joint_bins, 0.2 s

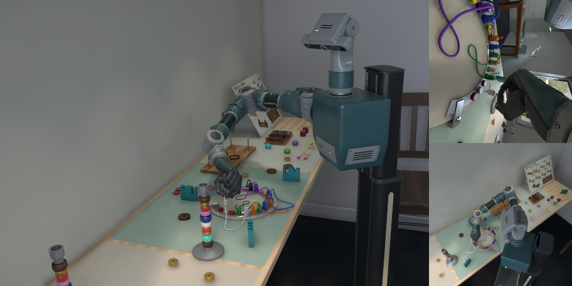R joints 83 65 -102 116 138 -43 -140, 426 -64 70, 47 59 -66, -79 62 -1, 0, tips 17 41 106, 19 51 108, 7 46 62, -10 43 56, -22 42 51. Torso joints 625. Base. Camera 679 1215 699, -17 -93 -32, -98 20 -6

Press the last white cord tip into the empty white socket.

126 128 127 127 126 129 127 1 128 128 128 128 128 128 128 128 128 128 128 128 128 128 128 128 128 128 128
